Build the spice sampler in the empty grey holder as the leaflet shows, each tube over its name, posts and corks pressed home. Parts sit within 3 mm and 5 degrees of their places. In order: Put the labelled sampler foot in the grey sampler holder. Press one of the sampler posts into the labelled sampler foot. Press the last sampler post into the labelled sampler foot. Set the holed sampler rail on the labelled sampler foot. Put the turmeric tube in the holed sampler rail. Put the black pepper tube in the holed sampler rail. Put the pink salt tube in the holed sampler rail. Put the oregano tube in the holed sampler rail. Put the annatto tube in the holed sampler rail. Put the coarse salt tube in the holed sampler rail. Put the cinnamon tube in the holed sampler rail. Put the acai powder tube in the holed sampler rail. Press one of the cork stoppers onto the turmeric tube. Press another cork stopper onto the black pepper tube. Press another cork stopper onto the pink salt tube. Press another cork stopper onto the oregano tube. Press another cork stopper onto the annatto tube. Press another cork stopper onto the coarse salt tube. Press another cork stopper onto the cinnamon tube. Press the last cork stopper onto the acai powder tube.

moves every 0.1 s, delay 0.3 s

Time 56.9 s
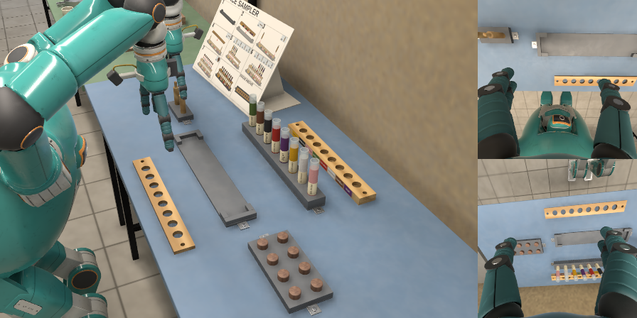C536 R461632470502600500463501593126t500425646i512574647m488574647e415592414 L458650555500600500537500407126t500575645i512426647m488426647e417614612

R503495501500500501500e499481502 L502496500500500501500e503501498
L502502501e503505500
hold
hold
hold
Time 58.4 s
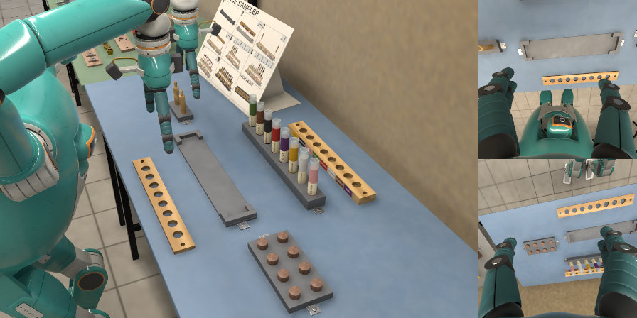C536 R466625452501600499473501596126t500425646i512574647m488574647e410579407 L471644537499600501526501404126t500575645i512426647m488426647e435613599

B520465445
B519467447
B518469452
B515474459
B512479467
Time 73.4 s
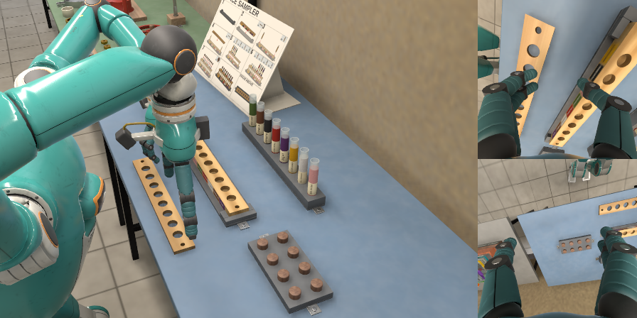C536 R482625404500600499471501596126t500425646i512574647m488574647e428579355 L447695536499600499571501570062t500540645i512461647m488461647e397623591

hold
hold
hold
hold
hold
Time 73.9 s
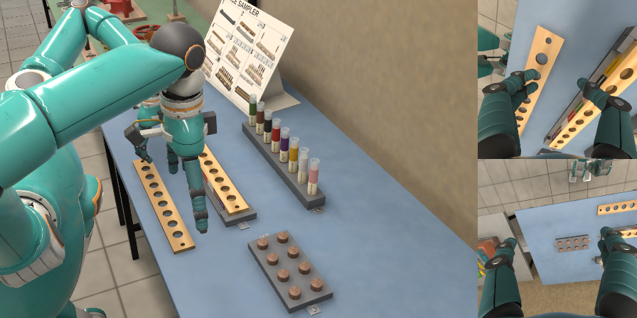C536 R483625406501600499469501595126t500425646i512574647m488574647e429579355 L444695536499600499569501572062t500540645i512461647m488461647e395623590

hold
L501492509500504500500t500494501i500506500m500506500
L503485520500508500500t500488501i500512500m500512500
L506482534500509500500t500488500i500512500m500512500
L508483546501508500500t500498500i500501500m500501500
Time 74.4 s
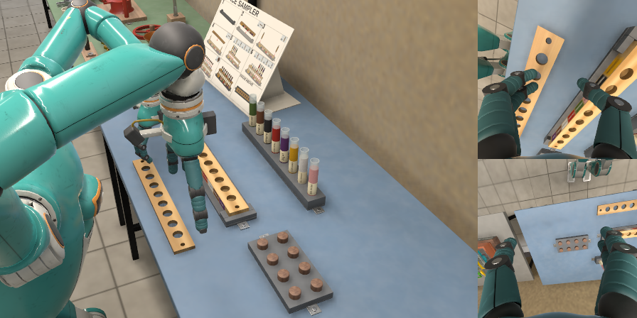C536 R483625405501600499469501595126t500425646i512574647m488574647e429579355 L444694537499600499571501571060t500539645i512462647m488462647e393623590

L509485552501507500500t500490497i500508498m500508498
L510487553501506500500t500496500i500504500m500504500
L510488554501506500500t500489497i500509498m500509498
L509489553501505500500t500479492i500517495m500517495
L509490553501505500500t500497500i500503500m500503500
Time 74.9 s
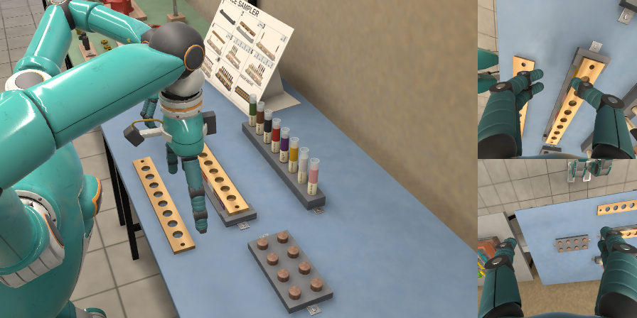C536 R483625405501600499469501595126t500425646i512574647m488574647e429579355 L448685562499600499580501560034t500525644i512474646m488474646e380621590

L510490553501505500500t500507503i500496502m500496502
L509491553501506500500t500513505
L509492550501507499500
L508495542501507499500
L506498531501507500500
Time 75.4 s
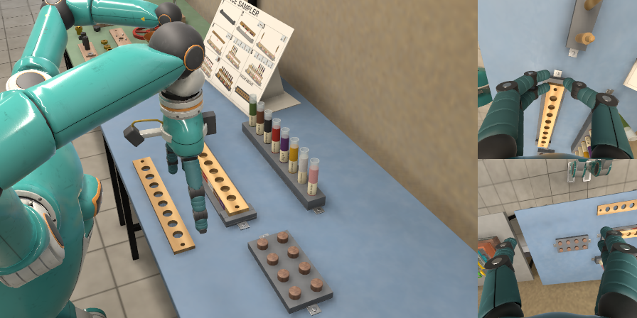C536 R483625405501600499469501595126t500425646i512574647m488574647e429579355 L452680588499600499585502552024t500520644i512479646m488479646e378621590

L503501518501506500500
L502502508501504500500e502497499
L501502502501502500500
hold
hold
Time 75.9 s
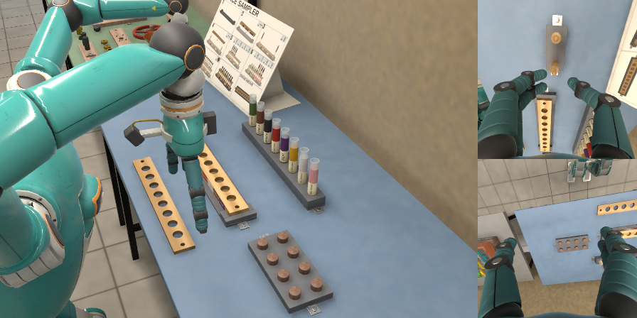C536 R483625405501600499469501595126t500425646i512574647m488574647e429579355 L454679605499600499591501542032t500525645i512476647m488476647e382623591

hold
hold
L498509499499500500500
L497519498
L498524498
L499524499500501500500t500496500i500504500m500504500
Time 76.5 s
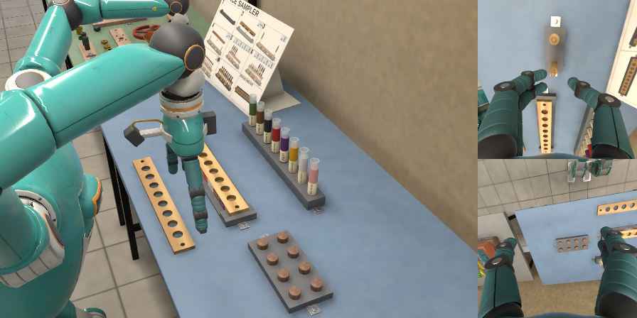C536 R483625405501600499469501595126t500425646i512574647m488574647e429579355 L454680605499600499591501541032t500525645i512476647m488476647e382622591

L500522500t500495500i500505500m500505500
L500520500i500505500m500505500
L500512500t500495500i500505500m500505500
L500504500t500495500i500505500m500505500
Li500505500m500505500
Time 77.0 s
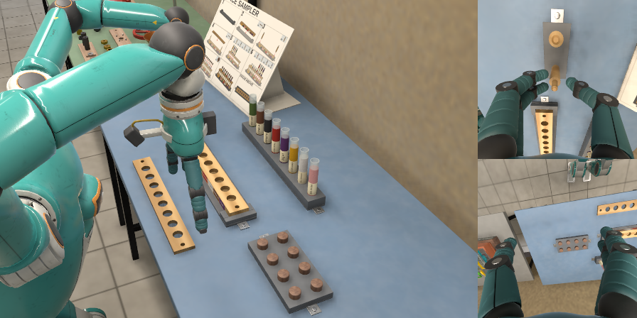C536 R483625405501600499469501595126t500425646i512574647m488574647e429579355 L454693605499600499592501540024t500521645i512480647m488480647e382624591

Lt500495500i500505500m500505500
Lt500495500i500505500m500505500
Li500505500m500505500
Lt500499500i500501500m500501500
L501498500t500491496i500508497m500508497
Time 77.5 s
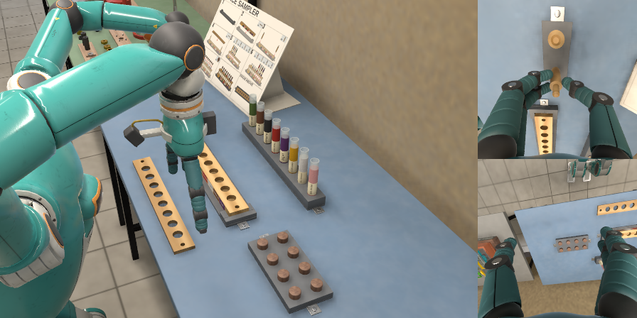C536 R483625405501600499469501595126t500425646i512574647m488574647e429579355 L454694605499600499592501540011t500515646i512486647m488486647e382624591

L501490499t500481490i500514493m500514493
L501482496t500475486i500519490m500520490
L503480485t500477487m500518491
L506482471t500477488i500518491m500519491
L509487459i500518492
L510491452
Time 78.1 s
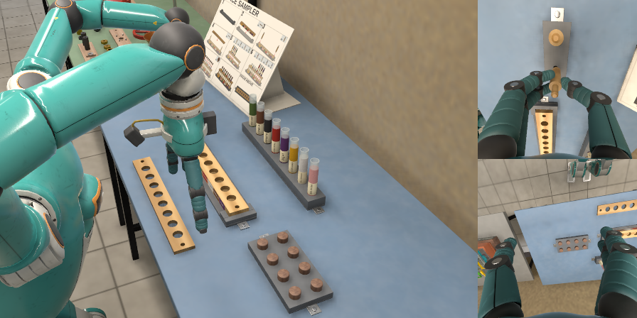C536 R483625405501600499469501595126t500425646i512574647m488574647e429579355 L454688603499600499592501540006t500512644i512489646m488489646e382623591

L510495450
L510497452e517498498
L508500461e515498498
L506502472e512498498
L503504484e507499499
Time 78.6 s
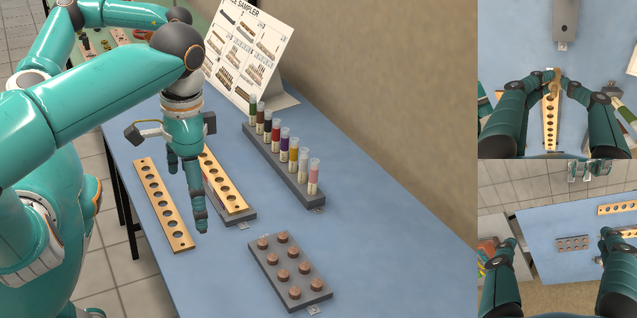C536 R483625405501600499469501595126t500425646i512574647m488574647e429579355 L460683580499600500592501540005t500511644i512489646m488489646e388622590

L502504493499500500500e503501500
hold
hold
hold
hold
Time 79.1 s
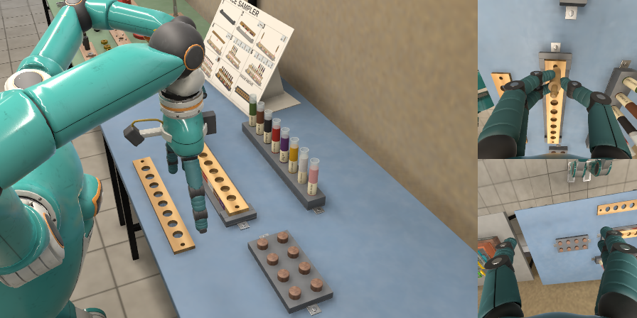C536 R483625405501600499469501595126t500425646i512574647m488574647e429579355 L462684569499600499592501540005t500511644i512489646m488489646e392622590

hold
L500505500500500502500
L499510499499500504500
L500512499
L500511500
L500511500
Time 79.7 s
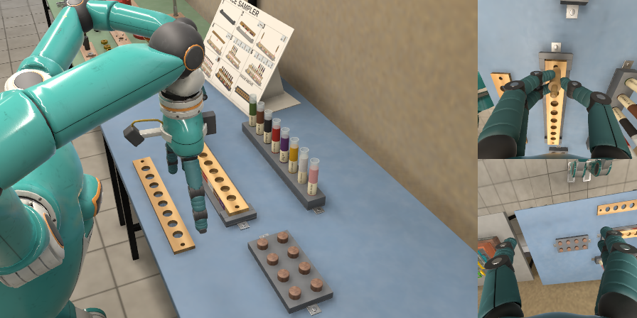C536 R483625405501600499469501595126t500425646i512574647m488574647e429579355 L462686569496600498592504540005t500511644i512489646m488489646e393623590

L500512500
L500512500
L499513500
L499514500
hold
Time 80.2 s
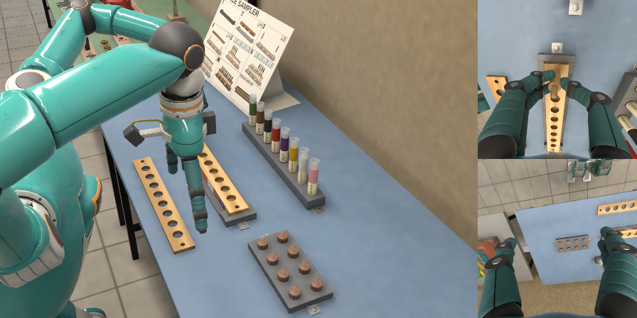C536 R483625405501600499469501595126t500425646i512574647m488574647e429579355 L462691569496600498592504540005t500511644i512489646m488489646e394624590

L500512500
hold
hold
L500506500t500489495i500509497m500509497
L500501500t500501500i500501500m500501500
L500501500t500501500i500499500m500499500
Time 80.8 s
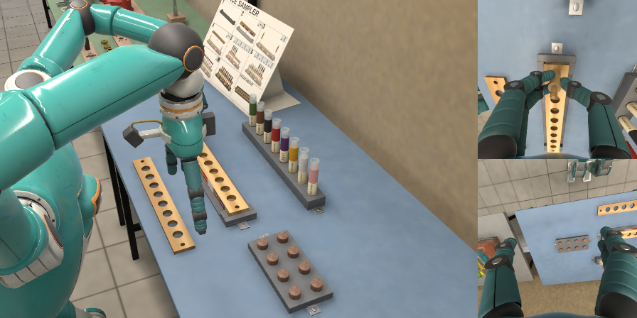C536 R483625405501600499469501595126t500425646i512574647m488574647e429579355 L462692569496600498592504540005t500511644i512489645m488489646e394625590

L500501500t500502500i500497500m500498500
Lt500503500i500496500m500497500
L500499500t500508500i500492500m500491500
L500489500t500512501i500489500m500488500
L500478500t500509501i500491500m500490500
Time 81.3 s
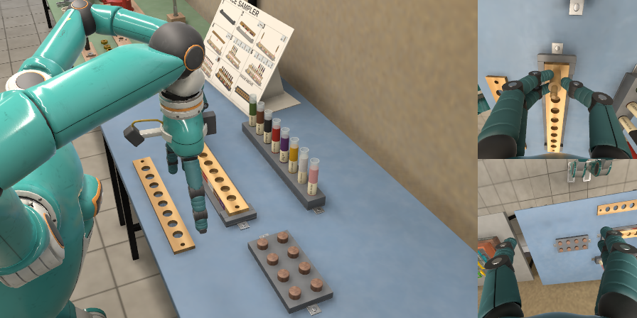C536 R483625405501600499469501595126t500425646i512574647m488574647e429579355 L462692569496600498592505540011t500514644i512485646m488486646e394625590

L500473501i500496500m500495500
L499474502m500499500
L498481507
L496489515
L493494529501500500500
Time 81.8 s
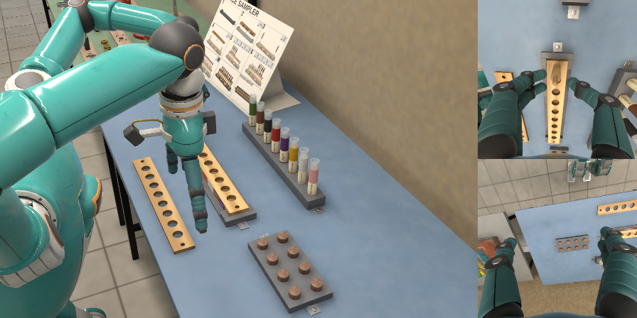C536 R483625405501600499469501595126t500425646i512574647m488574647e429579355 L462681569496600498592505540032t500525645i512476646m488475646e393622590

L489497540501500499500
L487499546
L487501549
L487501550
L487501549501500499500
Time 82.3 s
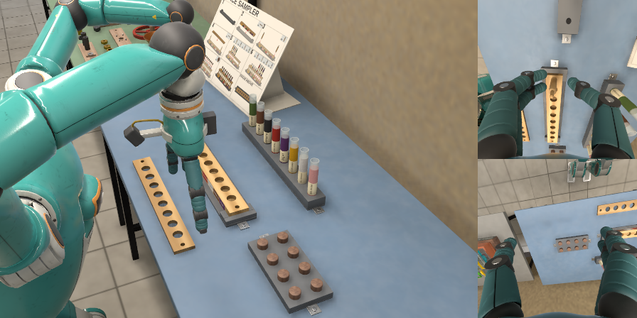C536 R483625405501600499469501595126t500425646i512574647m488574647e429579355 L457677586497600498592504540032t500525645i512476646m488475646e385622590

L488502547
L488503544
L491504534
L494505524501500499500
L497505513
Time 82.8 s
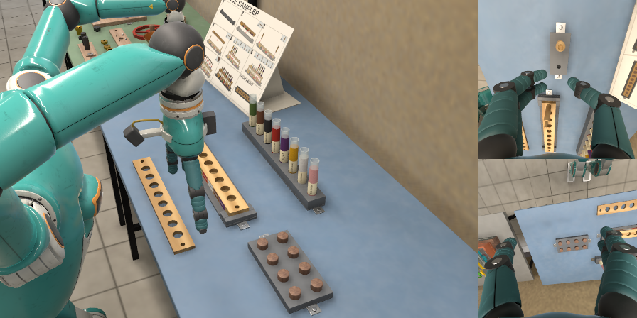C536 R483625405501600499469501595126t500425646i512574647m488574647e429579355 L450678612498600498592503540032t500525645i512476646m488476646e380622591

L499504506
L500503501
hold
hold
hold
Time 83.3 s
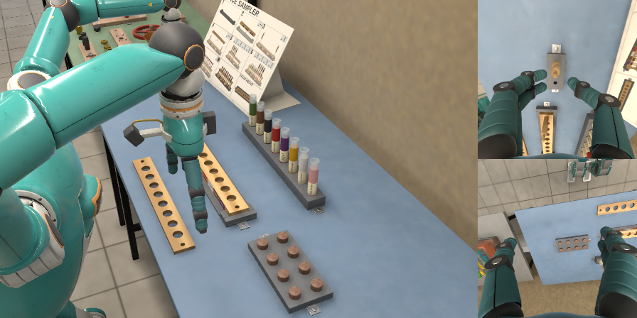C536 R483625405501600499469501595126t500425646i512574647m488574647e429579355 L448680619499600499592501540032t500525645i512476646m488476646e380623591

hold
L500508500499499500500
L500517500
L500521500
L500521499t500496500i500503500m500503500e501500500
L500520499i500504500m500504500
L501517500t500496500m500504500
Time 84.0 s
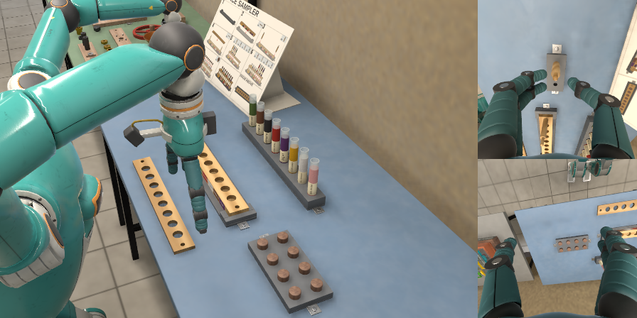C536 R483625405501600499469501595126t500425646i512574647m488574647e429579355 L448685619499600498591502541032t500525645i512476646m488476646e380624591

L500511500t500496500i500504500m500504500
Lt500496500i500504500m500504500
Lt500496500m500504500
Lt500496500i500504500m500504500
Lt500496500i500504500m500504500
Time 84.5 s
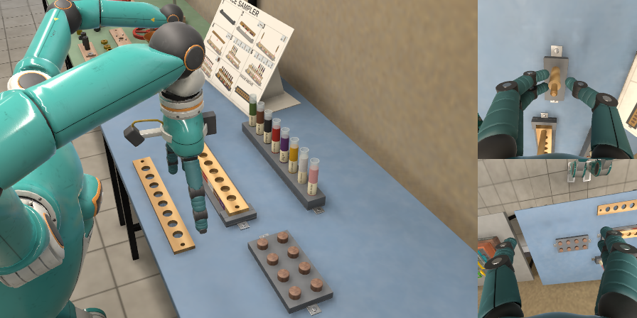C536 R483625405501600499469501595126t500425646i512574647m488574647e429579355 L448693618499600498591502541022t500520645i512481646m488480646e381625591

Lt500496500m500504500
Lt500496500i500504500m500504500
L500498500t500496500i500504500m500504500
L500491500t500499500i500499500m500501500
L502484498t500491496i500506498m500507498
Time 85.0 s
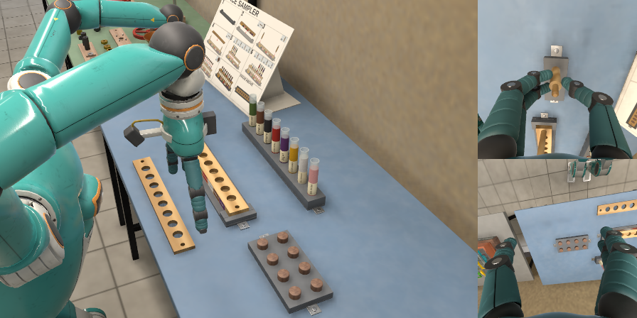C536 R483625405501600499469501595126t500425646i512574647m488574647e429579355 L448693618499600498591502541012t500514645i512485646m488485646e380625591

L508482488t500482491i500513494m500514494
L516485476t500476487i500519492m500519491
L524489466i500518492
L529492459i500518492m500519491
L530494456
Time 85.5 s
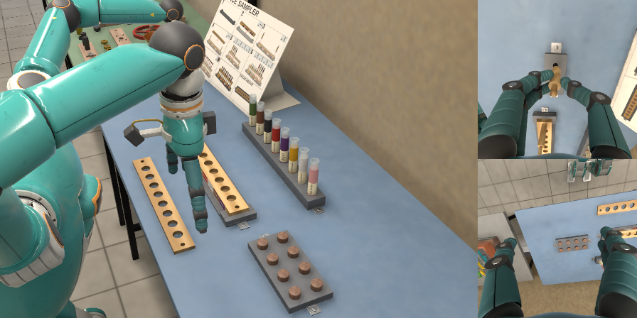C536 R483625405501600499469501595126t500425646i512574647m488574647e429579355 L450687615499600498591501541007t500511645i512487646m488487646e382623591

L530495455e525497496
L530497455e527497495
L530497455
L528498454499500499500
L526498453
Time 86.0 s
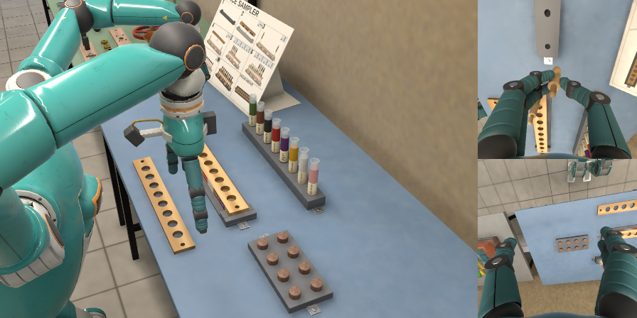C536 R483625405501600499469501595126t500425646i512574647m488574647e429580355 L466683593499600499591502541006t500511644i512488646m488487646e395623590

L525497452
L523498451
L520498450
L518497450
L516497449e530495482
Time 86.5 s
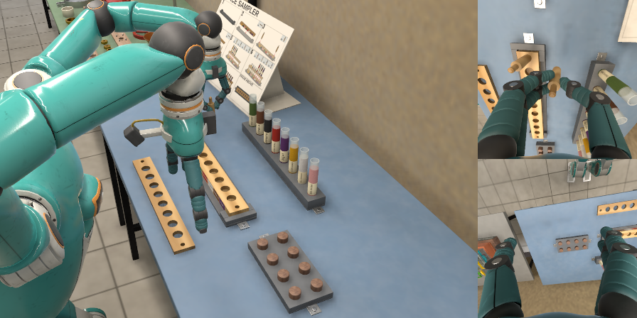C536 R483625405501600499469501595126t500425646i512574647m488574647e429579355 L482682568499600499591501541006t500511644i512488646m488487646e412624585

L514498448
L511498447
L509498448
L508497447
L506497446
